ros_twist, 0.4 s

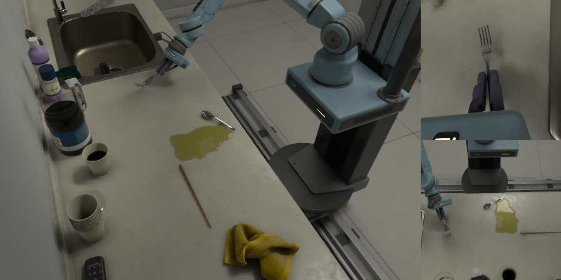R 652 -231 61, 78 29 -56, 34 -94 -2, 8. Camera 923 852 840, -28 -64 -72, -92 40 0

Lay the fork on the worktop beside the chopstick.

twist: {linear: {x: 0.002, y: 0.157, z: 0.006}, angular: {x: 0.00, y: 0.00, z: 0.23}}
gripper: {position: 0.008}
